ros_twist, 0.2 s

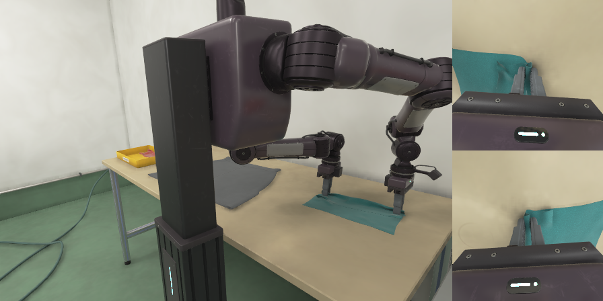R 563 -208 14, -3 0 -100, -99 -14 3, 10. L 518 36 14, -4 6 -100, 98 20 -3, 10. Base. Camera -369 -570 455, 55 80 -24, 82 -57 -5

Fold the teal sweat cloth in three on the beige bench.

right_twist: {linear: {x: -0.004, y: -0.002, z: 0.007}, angular: {x: 0.01, y: -0.05, z: 0.01}}
right_gripper: {position: 0.005}
left_twist: {linear: {x: -0.003, y: 0.001, z: 0.007}, angular: {x: 0.02, y: -0.05, z: 0.00}}
left_gripper: {position: 0.005}
cmd_vel: {linear: {x: 0.000, y: 0.000}, angular: {z: 0.00}}
